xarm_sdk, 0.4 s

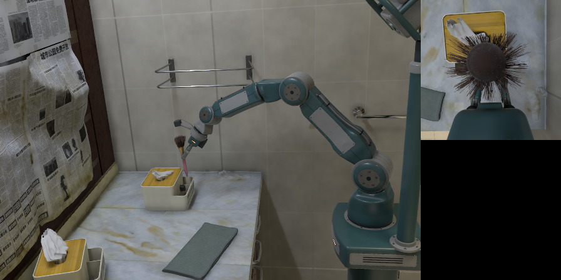R 694 -199 182, 58 0 -82, 0 -100 0, 13. Base. Camera 276 1415 873, 18 -92 -36, -98 -16 -7
arm.set_servo_cartesian([694.5, -199.1, 182.2, 179.7, -35.4, 0.3])
arm.set_gripper_position(159)
base.move(0.0, 0.0, 0.0)

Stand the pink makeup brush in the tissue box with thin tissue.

arm.set_servo_cartesian([696.7, -193.5, 149.1, 180.0, -33.5, 0.2])
arm.set_gripper_position(0)
base.move(0.0, 0.1, 0.0)
